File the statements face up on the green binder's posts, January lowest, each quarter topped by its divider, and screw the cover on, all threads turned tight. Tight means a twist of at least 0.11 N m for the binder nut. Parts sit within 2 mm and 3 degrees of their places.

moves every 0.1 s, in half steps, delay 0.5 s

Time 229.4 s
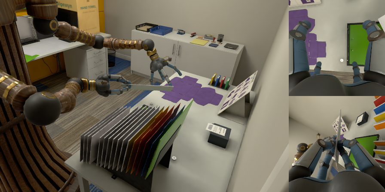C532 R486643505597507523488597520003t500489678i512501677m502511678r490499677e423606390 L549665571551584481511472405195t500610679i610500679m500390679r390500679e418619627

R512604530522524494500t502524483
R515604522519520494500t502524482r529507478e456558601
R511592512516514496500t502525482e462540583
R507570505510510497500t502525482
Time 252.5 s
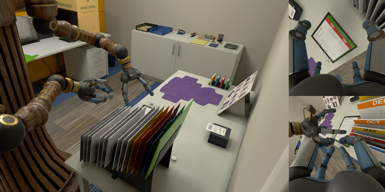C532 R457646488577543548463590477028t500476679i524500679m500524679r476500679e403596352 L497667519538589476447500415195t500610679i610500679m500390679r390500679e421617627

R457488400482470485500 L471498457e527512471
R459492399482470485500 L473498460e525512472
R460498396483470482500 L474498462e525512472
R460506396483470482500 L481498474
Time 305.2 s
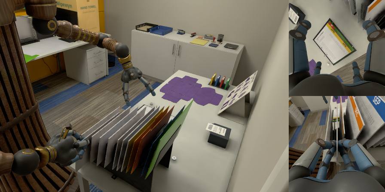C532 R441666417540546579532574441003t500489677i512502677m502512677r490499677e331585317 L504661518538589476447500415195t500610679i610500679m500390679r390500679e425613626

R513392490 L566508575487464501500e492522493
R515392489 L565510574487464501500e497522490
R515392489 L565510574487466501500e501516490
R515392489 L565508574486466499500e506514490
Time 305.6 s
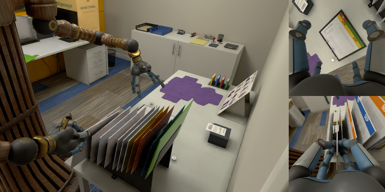C532 R444649415540547579532574440003t500489678i512502677m502511677r490499677e332569316 L519660537541588476460493409195t500610679i610500679m500390679r390500679e419613630

R514392492 L561508571488466500500e509512488
R510394501504504500500 L552506560490470499500e514508488
R506400515507508501500t500522484i469496477m495468476r528503479 L538504543493478499500
R498426549511516503500 L519502521497488499500
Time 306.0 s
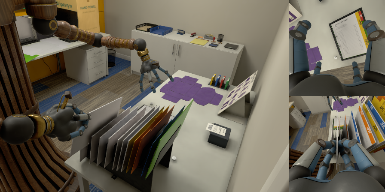C532 R448625413539547579532574440003t500489678i512502677m502511677r490499677e330554317 L534662554545586478485482403195t500610679i610500679m500390679r390500679e417617629

R495454584516526507500e514450517 L505498504499496498500
R501484603518532511500
R509508605519532510500 L497498499
R516526601518532508500
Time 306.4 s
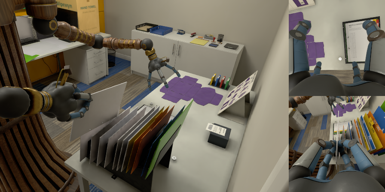C532 R451602412541547578530574440003t500489678i512502677m502511677r490499677e328540320 L547664569549585480508473404195t500610679i610500679m500390679r390500679e419619627

R518536593518534508500i469495477r528504480
R517542587521534509500
R518546584521532509500
R519550579520532507500e634586521
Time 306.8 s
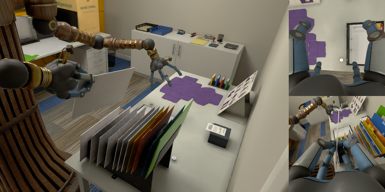C532 R452594431552543574513581443003t500489678i512502677m501511677r490499677e335529324 L549664571550584481511472405195t500610679i610500679m500390679r390500679e419619627

R518552577519532505500e635612527
R518554572521532504500t501523484i469494477m494468476r528505480e632630538
R520556572521532504500e626646552
R521558569521532504500e612656563 Le505500497
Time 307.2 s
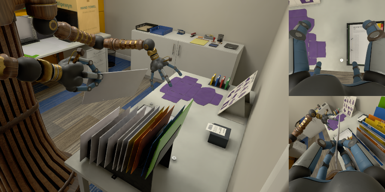C532 R458602451567537565494589455003t500489678i512502677m501511677r490499677e360533328 L549665571550584481511472405195t500610679i610500679m500390679r390500679e419619627

R520558567523530503500e597660578
R519558565523530501500
R518560564523532501500
R518560561525532500500t501523483i469493477m493468476r527506480
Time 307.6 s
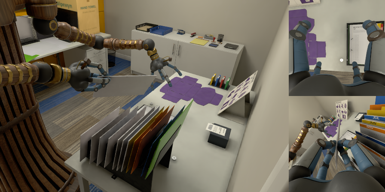C532 R463613467579532553481594472003t500489678i512502677m502511677r490499677e387559336 L549665571550584481511472405195t500610679i610500679m500390679r390500679e419619627

R520562560524530498500
R519564558523530496500
R518564556523530496500
R517566555524530493500
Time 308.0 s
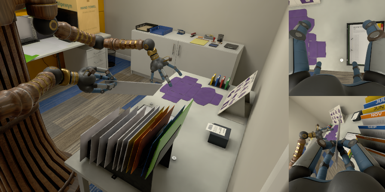C532 R469625480588527539474596493003t500489678i512502677m502511677r490499677e405591354 L549665571550584481511472405195t500610679i610500679m500390679r390500679e419619627

R519566554526530492500
R519568554525528491500t501524483i469492477m492468476r527506481
R520570551523528492500
R520574551523528492500e485564615
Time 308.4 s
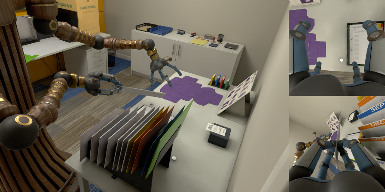C532 R475638493595521522475595516003t500489677i512501677m502511677r489499677e411619376 L549665571550584481511472405195t500610679i610500679m500390679r390500679e419619627

R519576549524528489500e483554616
R521584550519522485500
R525592548512516484500
R525596543506508485500t501524483m491468476r527507481
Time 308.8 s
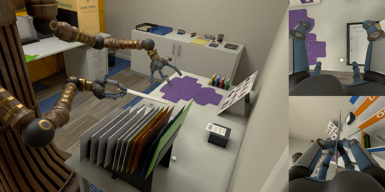C532 R481652504599515504485591538003t500489678i512501677m501511677r489499677e409638400 L549665571550584481511472405195t500610679i610500679m500390679r390500679e419619627

R523596537501502486500
R519582529499498489500
R511562519498498492500
R503532510
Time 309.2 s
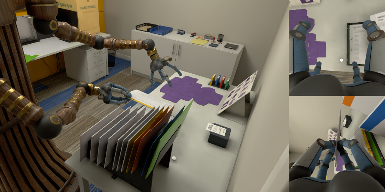C532 R488669514599508486500585553003t500489678i512501677m501511677r489499677e405648424 L549665571550584481511472405195t500610679i610500679m500390679r390500679e419619627

R498510504t501524482i469491477m490468475r526508481
hold
hold
hold
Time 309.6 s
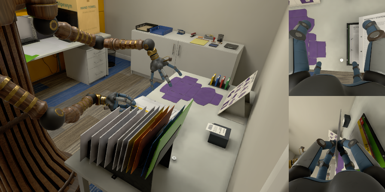C532 R494688521599500483509584554003t500489678i512501677m501511677r489499677e401651439 L549665571550584481511472405195t500610679i610500679m500390679r390500679e419619627

R496498500501498497500t501524482i470490477
Rt501524482 L496496498
Rt501524482m489468475
Rt501525482
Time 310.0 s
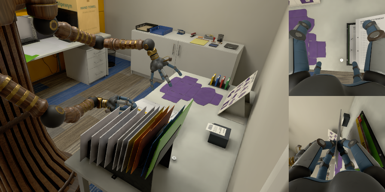C532 R494690521599499484510584553003t500489677i512501677m501511677r489499677e401651439 L549665571550584481511472405195t500610679i610500679m500390679r390500679e419619627

Rt501525482
Rt501525482r526509482
Rt501525482
R504504507t501525482i470489478
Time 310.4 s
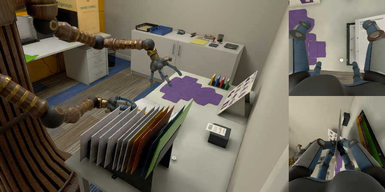C532 R494691522599499485509584554003t500489677i512501677m501511677r489499677e401651439 L549665571550584481511472405195t500610679i610500679m500390679r390500679e419619627

R514518524500502496500t501525482
R516526532t501525482
R512526525499502498500t501525482m488468475
R504520511t502525482r525510482
R498512501t502525482
R494506497t502525482
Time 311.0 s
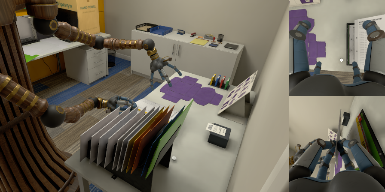C532 R496693524599498484511584553003t500489677i512501677m501511677r489499677e400651444 L549665570550584481511472405195t500610679i610500679m500390679r390500679e419619627

R493502495t502525482i470488478
R495504496t502525482
R498510497t502525482
R496518498t502525482m488468475
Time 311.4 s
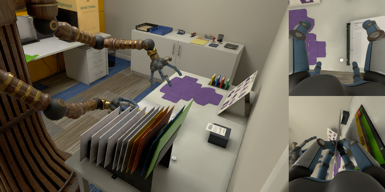C532 R498698528599497483511584553003t500489677i512501677m501511677r489499677e399650452 L549665571550584481511472405195t500610679i610500679m500390679r390500679e419619627

R497526499t502525482
R497522499t502525482
R497510499t502525482
Rt502525482m487468475r525511483
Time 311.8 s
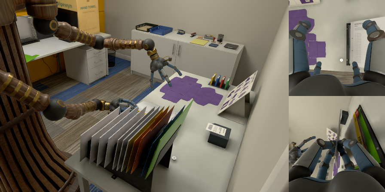C532 R498700527599498483511584553003t500489677i512501677m501511677r489499677e398651453 L549665571550584481511472405195t500610679i610500679m500390679r390500679e419619627

Rt502525482i471487478
R496496498t502525481
R496496498500500500500t501513491i484496490m496483489r513504492 L498490485502504499500
R497498499t500501500i499500500m500499500r501500500 L502480462505510497500
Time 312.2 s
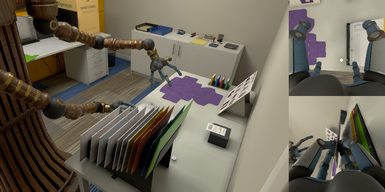C532 R498705527599497483511584553003t500489677i512501677m501511677r489499677e396651456 L549665571550584481511472405195t500610679i610500679m500390679r390500679e419619627

R496500500503498505500t500499500i501500500m500501500r499500500 L506470437507518496500e537478488
R489504501504492516500t500499500i501500500m500501500r499501500e514498464 L508462417510524497500e550466483
R486504503507488524500t500499499i501499499m499501499r498501499 L509454407513528495500e559462478
R486504503509488527500t500498499i501499499m499501499r498500499 L509454403513530495500e560464473
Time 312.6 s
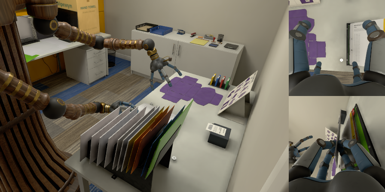C532 R497704527599498483511584553003t500489678i512501677m501511677r489499677e396651455 L549664570550584481510472404195t500610679i610500679m500390679r390500679e420619627

R485504506509488527500t500492500i508499500m499508500r490501500 L507454404511530496500e560464468
R486504508507488528500t500492501i510498500m498510500r490501501 L508454406511530496500e561460465
R488504507507488528500t500494501i510498500m498511500 L510454405510530494500e561462461
R489504504509486527500t500497500i507498500m499505500 L510454405510528494500e559462458
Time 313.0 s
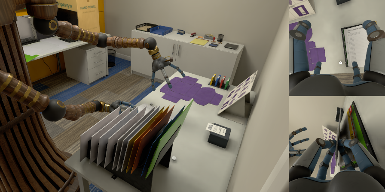C532 R496706528599509488499583556009t500486678i515502678m502515678r487499678e398652448 L551657553549584479492480402195t500610679i610500679m500390679r390500679e429613623

R489504504509486527500t500498500i504498500m500500501 L507456404511528496500e559464450
R487504505507488528500 L504460401511528496500e557464447
R473502492505490520500i499498500 L494470400509524495500e549472449
R450498469503496510500i498499500 L480486403505516497500e540486452
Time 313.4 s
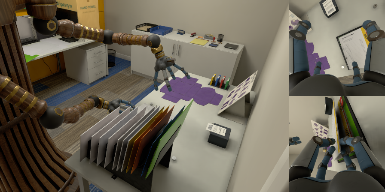C532 R493708530595531498476577559026t500478679i525501678m500524678r477500678e400652437 L554647532547585475470489405195t500610679i610500679m500390679r390500679e442604616

R442482462498496501500i497499500m500498500 L463502406503510498500e529500458
R457450474495492496500i495501500 L452514412e523512459
R478422485492490493500m500499500 L451518426e514518469
R491402496488486491500 L462514446e511514475
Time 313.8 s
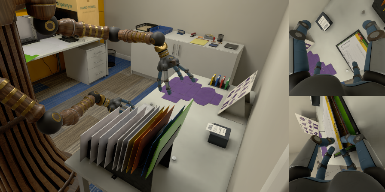C532 R490710531587548508457568560029t500476679i530499679m500525679r476500678e400652427 L555639510544586474451498413195t500610679i610500679m500390679r390500679e455595606

R497394495484482488500m500501500 L471506457e510508478
R497392486483480487500 L472500458e512504477
R495392475483478487500 L472496458
R495394464480476486500 L472496458
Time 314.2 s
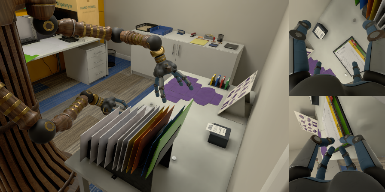C532 R480701525587547512455570556028t500476679i525499679m500523679r476500678e398653416 L546642491544586473447501415195t500610679i610500679m500390679r390500679e460596597

R494398453480476486500 L471496457
R494402446482476485500 L472498458e513500474
R495408438482476485500 L473498460e512498477
R493412431480476486500 L473498460e511502475
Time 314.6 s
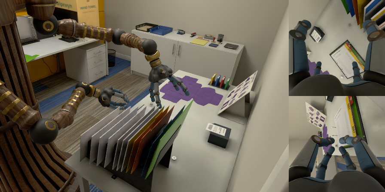C532 R480678523589542520454579539028t500476679i524500679m500524679r476500678e406643405 L541643483544586473447500415195t500609679i610500679m500390679r390500679e462597593

R493418423480476486500 L479498471e509502479
R492424417480476486500
R492430413481476488500
R493436410481476488500
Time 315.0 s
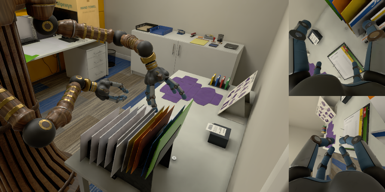C532 R478657512588536531457588519028t500476679i524500679m500524679r476500678e411627386 L535643474544586473447500415195t500609679i610500679m500390679r390500679e465598588

R492440405482476485500 L497496499
R492444401482476485500
R493450398481476488500
R492456397481474488500
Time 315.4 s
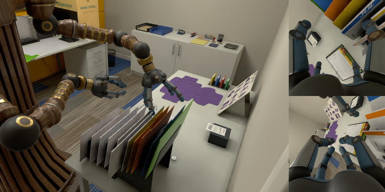C532 R476640495585533542465594499028t500476679i524500679m500524679r476500678e408605362 L533643470544586473447500415195t500609679i610500679m500390679r390500679e466598586

R493460394480474486500
R493464391480476486500
R494468393483476487500
R494472393483474487500
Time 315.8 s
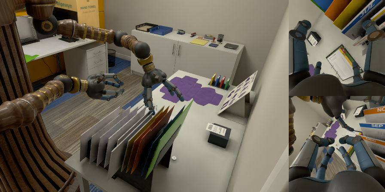C532 R475629474580531552476595480028t500476679i524500679m500524679r476500678e393580340 L533643470544586473447500415195t500609679i610500679m500390679r390500679e465598586

R495478390480474486500
R494482388480476486500
R494488388480476486500
R494492388481476488500
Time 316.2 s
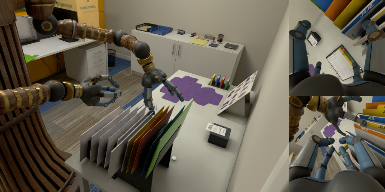C532 R473621451572531562491593464028t500476679i524500679m500524679r476500678e370562326 L533643470544586473447500415195t500609679i610500679m500390679r390500679e465598586

R495498390483476487500e442540487
R498502391483474487500e461544492
R499508393481474488500
R500516394480476486500
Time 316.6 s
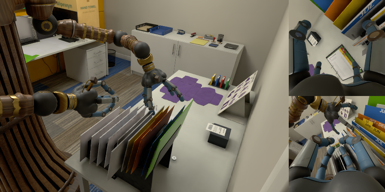C532 R471618428563534570509586450028t500476679i524500679m500524679r476500678e348559319 L533643470544586473447500415195t500609679i610500679m500390679r390500679e465598586

R501524396480476486500
R503534400481476488500e513540502
R504548406484478488500e528538505
R508564417485482490500
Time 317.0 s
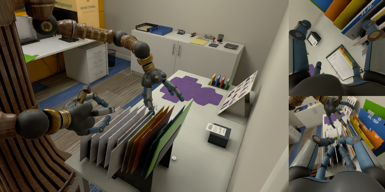C532 R469619404553538576527577443028t500476679i524500679m500524679r476500678e336567316 L533643470544586473447500415195t500609679i610500679m500390679r390500679e466598586

R510568437489488493500
R509562458494494497500
R506544478
hold
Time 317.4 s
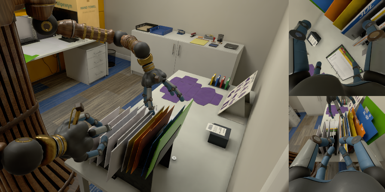C532 R469626381543543579545566440028t500476679i524500679m500524679r476500678e336576316 L532643469544586473447500415195t500609679i610500679m500390679r390500679e466597586

R499502503
hold
R499498503
hold
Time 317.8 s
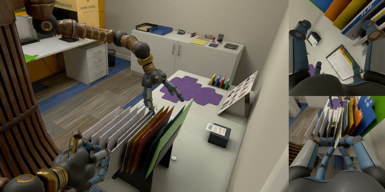C532 R470640371540545580551561440028t500476679i524500679m500524679r476500678e340585318 L533643469544586473447500415195t500609679i610500679m500390679r390500679e465597586

hold
L499500503
R499496503 L498500505
hold
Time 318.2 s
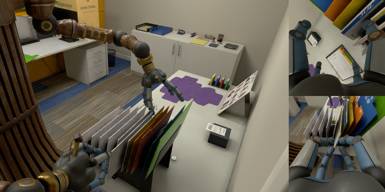C532 R471640371540546579551561439028t500476679i524500679m500524679r476500678e340585318 L533643470544586473447500415195t500609679i610500679m500390679r390500679e465597586

hold
R498498504
R498500505501502502500
R505502509504506507500
R512504516506508515500
R517508525510512522500
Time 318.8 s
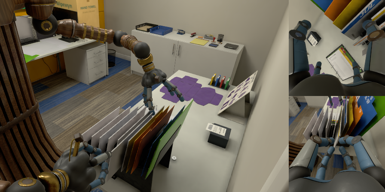C532 R471640371540546579551561439028t500476679i524500679m500524679r476500678e340584318 L533643470544586473447500415195t500609679i610500679m500390679r390500679e465598586

R520510530511514524500e532488505
R522510538508510514500e538494506
R525510543503504505500t500502500i498500500m500497500r502500500 L498498501
R525512548t500504500i496500500m500495500r504500500
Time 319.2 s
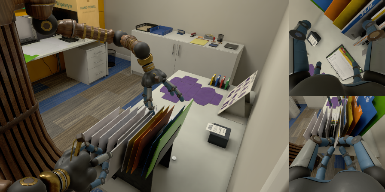C532 R472641372540546579545566439028t500476679i524500679m500524679r476500678e342584318 L532643470544586473447500415195t500609679i610500679m500390679r390500679e465598586

R523510549t500504500i496500500m500494499
R522508547t500504500i495500500m500494499r504500500
R520508539t500504500i495500500m500495500r504500500
R511504524t500504500i495500500m500496500r504500500
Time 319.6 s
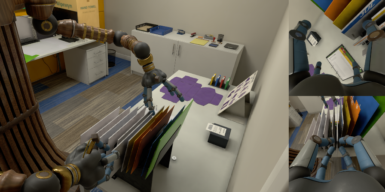C532 R477643380540546579532574441028t500476679i524500679m500524679r476500678e348582319 L533643470544586473447500415195t500609679i610500679m500390679r390500679e465598586

Rt500505500i495500500m500495500r505500500
Rt500505500i495500500m500495500r505500500
Rt500499500i494500500m500499500r505500500 L498498505
Rt500499499i500500499r506500499 L512494525
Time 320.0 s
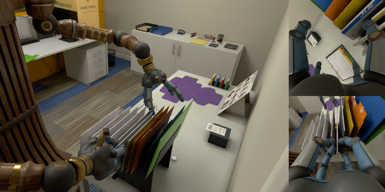C532 R483646390540546579532574441016t500482679i518500679m500517679r481500679e354584321 L533643470544586473447500415195t500609679i610500679m500390679r390500679e465598586

Rt500510495i486500492m499485492r512500493 L528488549
Rt500520489i474500481m499473482r525501482 L543484572e486490536
R499496503t500525484i465499473m499464473r533501473 L552482588e480486546
R500486500r531502476 L553484597e477490545
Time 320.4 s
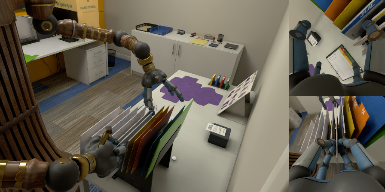C532 R483646390540546579532574441010t500485680i514500680m501514680r485500680e355584321 L533643470544586473447500415195t500609679i610500679m500390679r390500679e465598586

R502472499t500522485i467498475 L548488597498498501500e475498542
R505448497 L541496601497492502500e473504541
R509424495i467498476m498466475e513454499 L529508603494486501500e466514545
R511404491r529502478e514444501 L513522603492478502500e458526547
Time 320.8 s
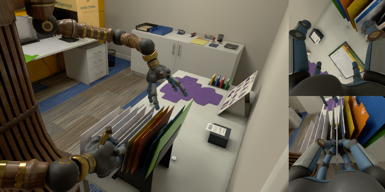C532 R483646390540546579532574441004t500488678i512501678m501512678r490499677e355584321 L542640484544586473447500415195t500610679i610500679m500390679r390500679e462596594

R512394493e514444501 L500530606490474503500e450536546
R512392493e515446506 L494534602489474504500e447540544
R514394492e516450507 L493540601489472504500e447540540
R515394489e517452509 L493540601490470503500e449540531
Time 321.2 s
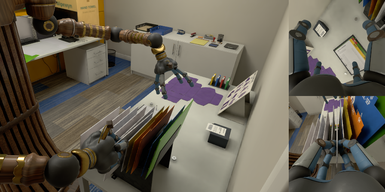C532 R485636389540547579532574440003t500489677i512501678m502511678r490498677e355577320 L551640506544586473452497413195t500610679i610500679m500390679r390500679e454597605

R515394489e517454509 L493540601490472503500e448538530
R513392490r528504479e518454511 L490540600489472504500e449536527
R513394490e519456512 L490538600489472504500e451532523
R515394494503502501500e520456514 L491538602490472506500e453532518
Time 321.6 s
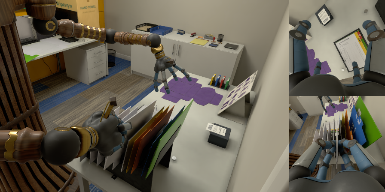C532 R488613387540547579532573440003t500488677i512501678m502511678r490498677e357563321 L551648529547585475470488405195t500610679i610500679m500390679r390500679e442605616

R515398503504504500500e520458514 L491538597491472505500e457532513
R515424538510510501500e511468512 L493532580492476502500e466524510
R513452575515518503500e504478507 L495522560494482501500
R504486597518522504500e494488501 L495510532
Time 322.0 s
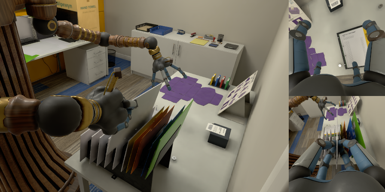C532 R492590385540547579532573440003t500489677i512501678m502511678r490498677e359551323 L550657551549584478492479403195t500610679i610500679m500390679r390500679e428613624

R493512601518524504500t500523484i467497475m497467474
R486530600518524504500 L497498499501500502500
R482538598518524504500
R481544596519524505500
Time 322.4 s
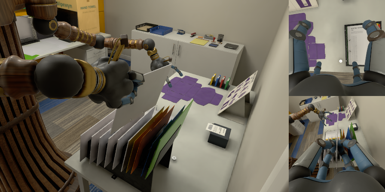C532 R496573393545544578525577442003t500489677i512501678m502511678r490498677e360541325 L549664569551584481510472404195t500610679i610500679m500390679r390500679e419619627

R481548596519524505500m497467475r528505480
R480552594518524504500
R479554592520524503500
R480558590520524503500
